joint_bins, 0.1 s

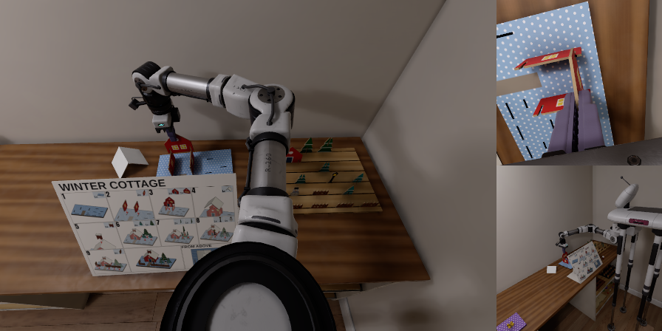R joints 13 94 -95 80 -85 86 -31, 773 265 138, 0 0 -100, 99 12 0, 2. Torso joints 682. Base. Head 0 53. Camera 244 0 666, 61 0 -80, 0 -100 0

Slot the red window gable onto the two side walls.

128 126 126 127 126 126 128 0 128 128 128 128 128 128
